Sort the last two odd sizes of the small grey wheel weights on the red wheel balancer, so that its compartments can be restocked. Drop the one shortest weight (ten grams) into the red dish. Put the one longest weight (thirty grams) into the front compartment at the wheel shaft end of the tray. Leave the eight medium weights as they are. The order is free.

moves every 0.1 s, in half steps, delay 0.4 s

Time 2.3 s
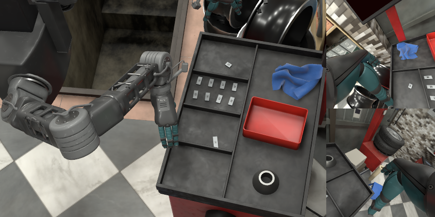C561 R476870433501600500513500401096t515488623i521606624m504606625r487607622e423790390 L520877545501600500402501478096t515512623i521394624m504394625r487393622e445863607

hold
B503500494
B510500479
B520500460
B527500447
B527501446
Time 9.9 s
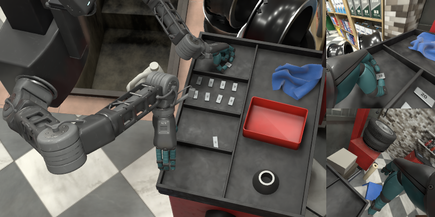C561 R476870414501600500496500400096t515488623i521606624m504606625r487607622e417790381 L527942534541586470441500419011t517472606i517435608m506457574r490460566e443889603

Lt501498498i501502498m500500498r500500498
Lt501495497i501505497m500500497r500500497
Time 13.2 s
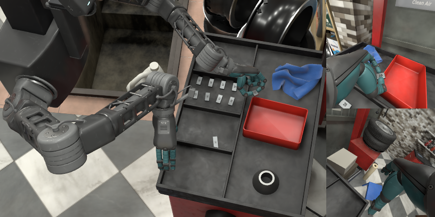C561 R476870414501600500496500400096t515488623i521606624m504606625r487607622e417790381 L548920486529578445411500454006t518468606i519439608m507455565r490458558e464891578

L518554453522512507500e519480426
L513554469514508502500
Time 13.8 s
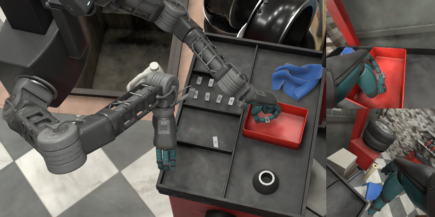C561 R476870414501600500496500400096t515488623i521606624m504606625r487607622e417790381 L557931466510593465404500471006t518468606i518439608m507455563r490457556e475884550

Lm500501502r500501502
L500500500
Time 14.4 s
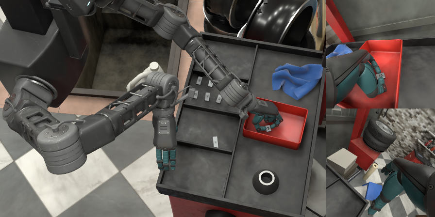C561 R476870414501600500496500400096t515488623i521606624m504606625r487607622e417790381 L558939464509594467404500473006t518468607i518439608m507455564r490457557e474885545

Lt500503500i500497500r500500499
Lt500504500i500496500
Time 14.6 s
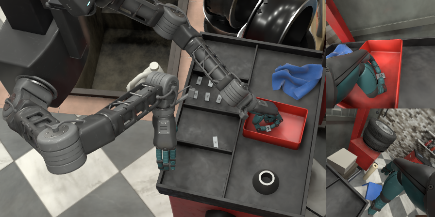C561 R476870414501600500496500400096t515488623i521606624m504606625r487607622e417790381 L558939464509594467404500473006t518468607i518440608m507456565r490458558e474885545

Lt500502500m500501504r500501503
Lm500500506r500501505
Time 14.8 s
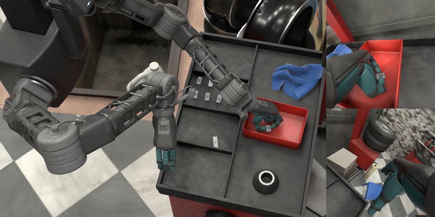C561 R476870414501600500496500400096t515488623i521606624m504606625r487607622e417790381 L558939464509594467404500473006t518468607i518439608m507456566r490458558e474885545

Lm500500506r500501506
Lm500500505r500501505
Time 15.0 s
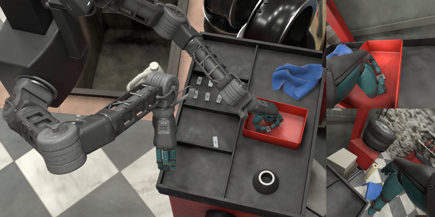C561 R476870414501600500496500400096t515488623i521606624m504606625r487607622e417790381 L558939464509594467404500473009t518470607i518437608m507456565r490458558e474885545

hold
Lm500500502
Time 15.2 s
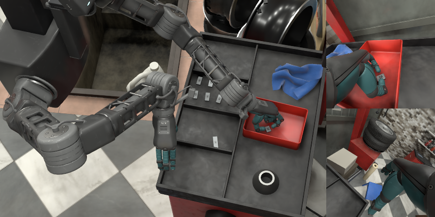C561 R476870414501600500496500400096t515488623i521606624m504606625r487607622e417790381 L558939464509594467404500473011t518472607i518435608m507456567r490459559e474885545

Lr500500501
L500498500t499502500i499497500
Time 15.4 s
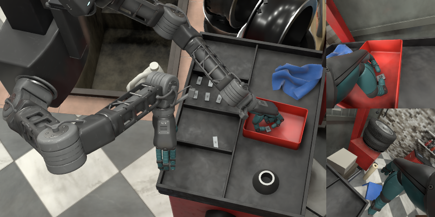C561 R476870414501600500496500400096t515488623i521606624m504606625r487607622e417790381 L558939464509594467404500473011t518472607i518435608m507456571r490459563e474885545

L500488500
L499472498
L494454499497502500500t500501500
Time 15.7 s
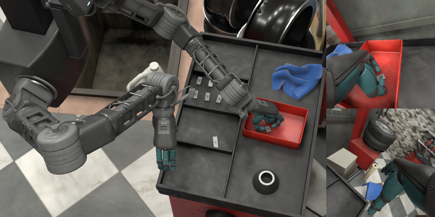C561 R476870414501600500496500400096t515488623i521606624m504606625r487607622e417790381 L558939464509594467404500473011t518472607i518435608m507456574r490460565e474885545

L487440499492504499500
L474430498482506495500i500500499e499500552
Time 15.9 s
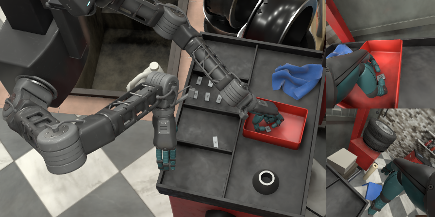C561 R476870414501600500496500400096t515488623i521606624m504606625r487607622e417790381 L558939464509594467404500473013t517473607i517433608m507456574r490460566e474885545

L458430495474508494500e491508565
L442442494468508493500
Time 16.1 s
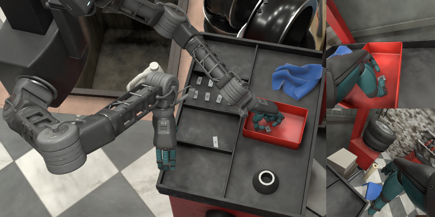C561 R476870414501600500496500400096t515488623i521606624m504606625r487607622e417790381 L558936464509594467404500473014t517473607i517432608m507456574r490460566e475885546

L427460490464510494500
L412482486465512495500
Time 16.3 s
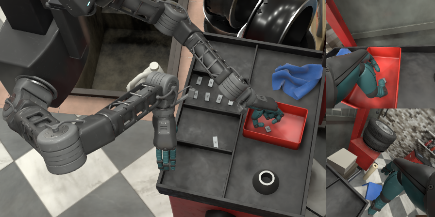C561 R476870414501600500496500400096t515488623i521606624m504606625r487607622e417790381 L556929463510593464403500475015t517474607i517432608m507456574r490460566e475884549

L403498483471512496500
L396516480482512498500e459532539
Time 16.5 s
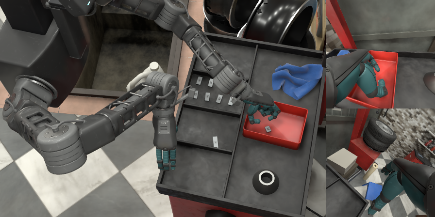C561 R476870414501600500496500400096t515488623i521606624m504606625r487607622e417790381 L552922462511588454403500478015t517474607i517432607m507456574r490460566e474885555

L399528478497514500500e469522522
L412538479514512502500e483514500
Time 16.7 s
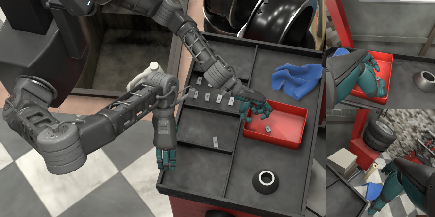C561 R476870414501600500496500400096t515488623i521606624m504606625r487607622e417790381 L544918461511582443402500481015t517474607i517432607m507456574r490460566e471888561

L426542478526510502500e495510482
L437544480528508502500
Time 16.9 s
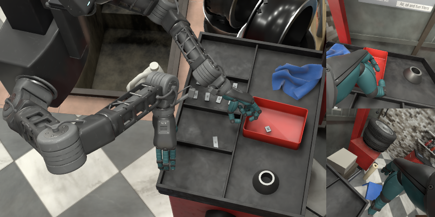C561 R476870414501600500496500400096t515488623i521606624m504606625r487607622e417790381 L534918459510576436401500485015t517474607i517432607m507456574r490460566e466892567

L450546484523506501500
L463548489513504501500
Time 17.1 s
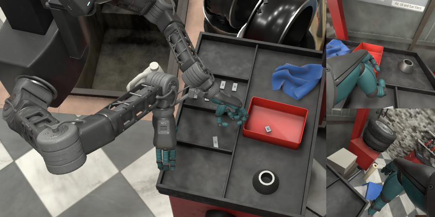C561 R476870414501600500496500400096t515488623i521606624m504606625r487607622e417790381 L524921457507576436401500490015t517474607i517432607m507456574r490460566e463894569

L478546493506504501500
L492534496501502502500
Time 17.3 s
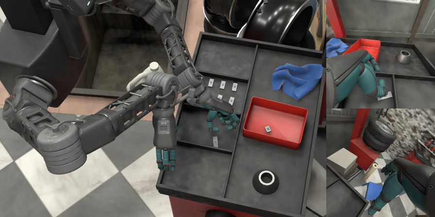C561 R476870414501600500496500400096t515488623i521606624m504606625r487607622e417790381 L516926455505582443400501493015t517474607i517432607m507456574r490460566e462896568

L500522497
L502512499
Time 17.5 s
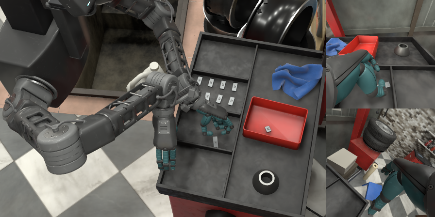C561 R476870414501600500496500400096t515488623i521606624m504606625r487607622e417790381 L512931454503586449400500494015t517474607i517432607m507456574r490460566e462897565

L500504500
hold
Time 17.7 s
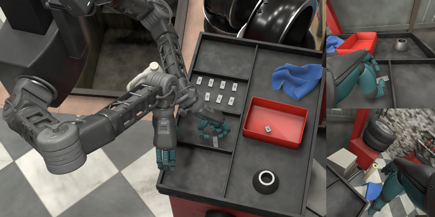C561 R476870414501600500496500400096t515488623i521606624m504606625r487607622e417790381 L510935453502587450400500496015t517474607i517432607m507456574r490460566e460898564

hold
hold
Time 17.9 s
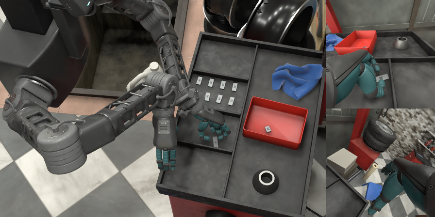C561 R476870414501600500496500400096t515488623i521606624m504606625r487607622e417790381 L510937453502587450400500496015t517474607i517432607m507456574r490460566e460899564

hold
L500502500
L502506499
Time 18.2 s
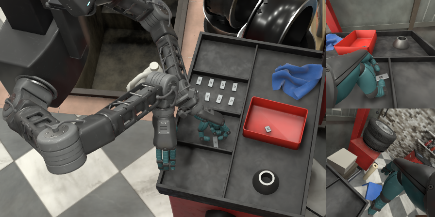C561 R476870414501600500496500400096t515488623i521606624m504606625r487607622e417790381 L510937453502587450400500496015t517474607i517432607m507456574r490460566e459899564

L504510499
L504512499500498500500
L504512499
L503510498
